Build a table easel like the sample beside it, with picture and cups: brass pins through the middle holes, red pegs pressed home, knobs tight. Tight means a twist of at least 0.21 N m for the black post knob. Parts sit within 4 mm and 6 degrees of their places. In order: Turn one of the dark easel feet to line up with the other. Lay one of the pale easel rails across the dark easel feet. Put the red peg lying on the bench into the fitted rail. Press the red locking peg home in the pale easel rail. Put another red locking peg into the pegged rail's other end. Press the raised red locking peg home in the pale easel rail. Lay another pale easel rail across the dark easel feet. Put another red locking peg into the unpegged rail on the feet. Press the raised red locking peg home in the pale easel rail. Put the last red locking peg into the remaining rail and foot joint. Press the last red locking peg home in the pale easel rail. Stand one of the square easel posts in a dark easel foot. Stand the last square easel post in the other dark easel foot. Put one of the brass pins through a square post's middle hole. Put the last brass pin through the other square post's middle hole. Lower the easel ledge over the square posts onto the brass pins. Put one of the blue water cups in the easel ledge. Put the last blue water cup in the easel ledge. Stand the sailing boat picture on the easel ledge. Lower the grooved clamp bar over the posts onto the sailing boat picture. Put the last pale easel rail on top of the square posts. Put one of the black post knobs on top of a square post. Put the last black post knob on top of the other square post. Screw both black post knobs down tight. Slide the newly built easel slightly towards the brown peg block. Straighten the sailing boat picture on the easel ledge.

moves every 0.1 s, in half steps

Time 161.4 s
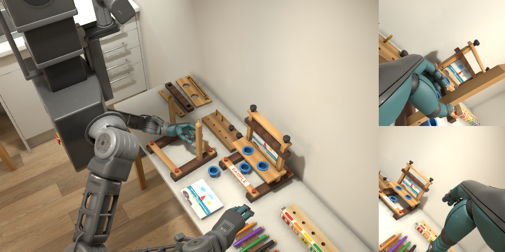C547 R523750383526590533556457571096t515488623i521606624m504606625r487607622e418752358 L492808517560501420420497440036t515479625i524428626m506428625r490460566e359783549

L478498529
L489500515
L494500506
L499500502
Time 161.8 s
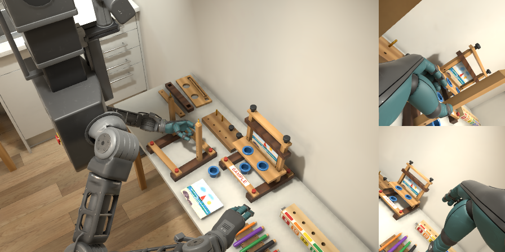C547 R523750383526590533556457571096t515488623i521606624m504606625r487607622e418752358 L489808520560501420420497440036t515479625i524428626m506428625r490460566e356782551

hold
hold
Lt499501500i499498500m500501500
Lt500508501i498490502m499508496
Lt499520501i495479501m499522479
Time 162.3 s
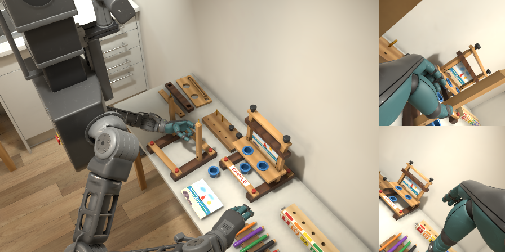C547 R523750383526590533556457571096t515488623i521606624m504606625r487607622e418752358 L490808520560501420420497440041t515483625i523420627m506434622r490460566e356782551

Lt500528499i495473498m500527459
Lt500525497i494478496m500518460
Li498488497m500505475
Li497496499m501502492
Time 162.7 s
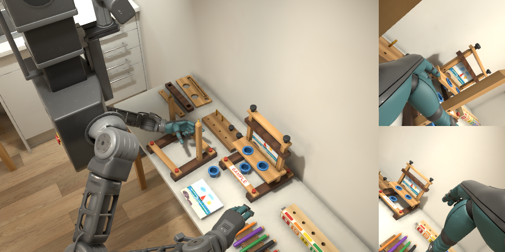C547 R523750383526590533556457571096t515488623i521606624m504606625r487607622e418752358 L490808520560501420420497440071t515511623i517395624m505457578r490460566e356782551

Lm501500495
hold
L498494499503500499500t500486502i499512502m500499498
L499476495509500501500t500483502
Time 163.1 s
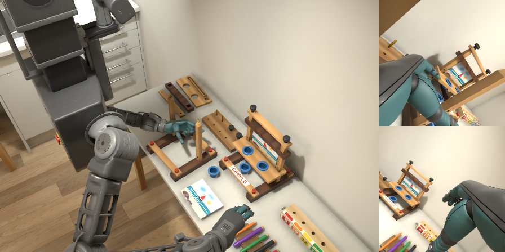C547 R523750383526590533556457571096t515488623i521606624m504606625r487607622e418752358 L489807520560502420420498440060t515504624i515402625m506457574r490460566e356782551

L498448492518498501500t500486501i500513501
L498416487530498501500t500491500i500511500
L498396483537498501500t500491500i500510500
L498386480538496502500t500489500i500510500
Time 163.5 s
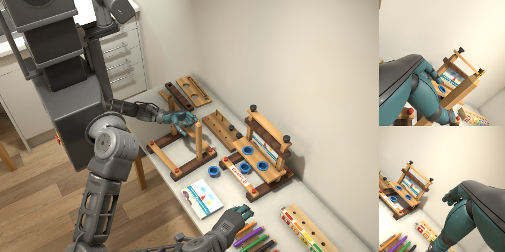C547 R523750383526590533556457571096t515488623i521606624m504606625r487607622e418752358 L489790517562520424421510439039t515490625i515416626m506457574r490460566e354778561

L497384477538496502500t500490500i500510500e531454590
L497386477538498502500t500491500i500511500
L498394487539500500500t500491500i500512500
L499414497538502502500t500491500i500507500
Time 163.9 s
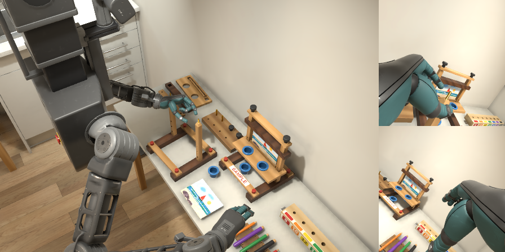C547 R523750383526590533555457571096t515488623i521606624m504606625r487607622e418751358 L489767514563541434422527443020t515478625i515430626m506457574r490460566e363768578

L503438511540504503500t500496499i500507499
L508462530540508503500t500495499
L510486546537510503500i500505499m500500499
L513512561536514505500t500499500i500501500m500499500
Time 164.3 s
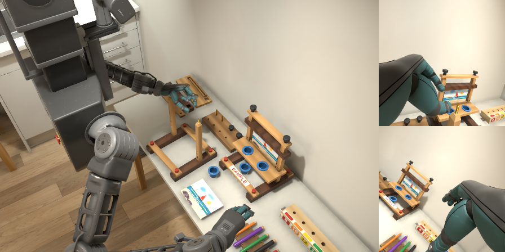C547 R523750383526590533555457571096t515488623i521606624m504606625r487607622e418751358 L490762521558560445419539457012t515473624i515435625m506457574r490460566e370756591

L516528572536516505500t500499500i500502500m500499500
L518538580535516504500i500499500m500500501
L520542581535516504500t500497499i500503499m500501500e504432537
L520544581536516505500t500499500i500499500e510430534
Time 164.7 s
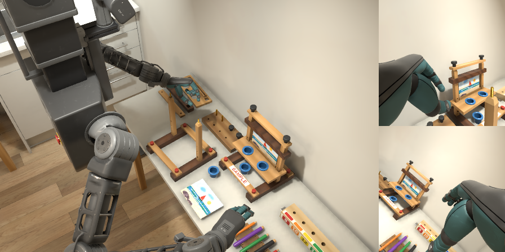C547 R523750383526590533556457571096t515488623i521606624m504606625r487607622e418752358 L494771539550575456413545478009t515471624i515437625m506457574r490460566e371741600

L519542583536516505500
L517544582536516505500
L516546579536516505500
L519546578536516505500
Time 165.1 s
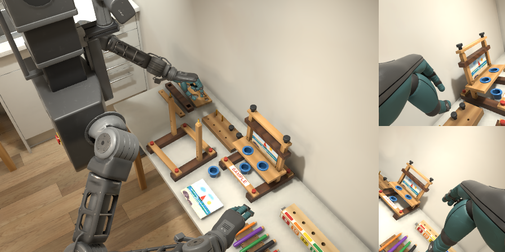C547 R523750383526590533556457571096t515488623i521606624m504606625r487607622e418751358 L497781556543586472411545501010t515471624i515435625m506457574r490460566e374729605

L519546578536516505500
L518546576536516505500
L520546569535514507500
L522548557537512508500
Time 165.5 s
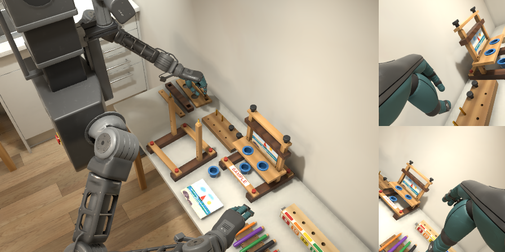C547 R523750383526590533556457571096t515488623i521606624m504606625r487607622e418751358 L501791573537592491410538522010t515471624i515435625m506457574r490460566e383718607

L526550543539512509500
L529554529538510511500
L532556516538508511500
L534558501538508511500e571508477
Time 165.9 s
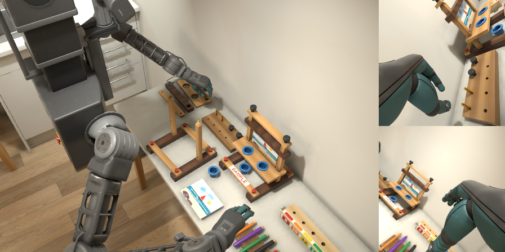C547 R523750383526590533556457571096t515488623i521606624m504606625r487607622e418751358 L507802579531594515410523537010t515471624i515435625m506457574r490460566e396715604

L536562491537506512500
L541558485538506511500
L538562483535506511500
L535564488532504509500
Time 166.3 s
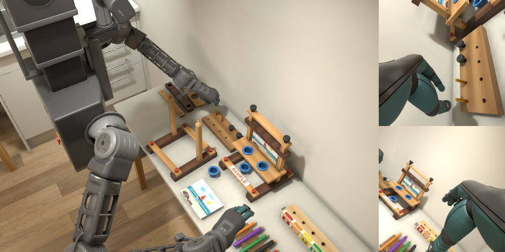C547 R523750383526591533556457571096t515488623i521606624m504606625r487607622e418752358 L515815578524590537411505545010t515471624i515435625m506457574r490460566e412719597

L528560496524502507500
L518542501512502503500
L507522504
L500508504
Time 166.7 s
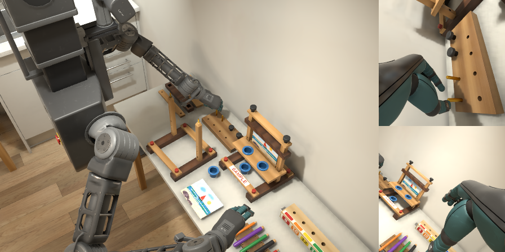C547 R523750383526590533556457571096t515488623i521606624m504606625r487607622e418752358 L518823578523587545411499546010t515471624i515435625m506457574r490460566e419724591

L499502502500500500500
hold
hold
L502504504
L503512506
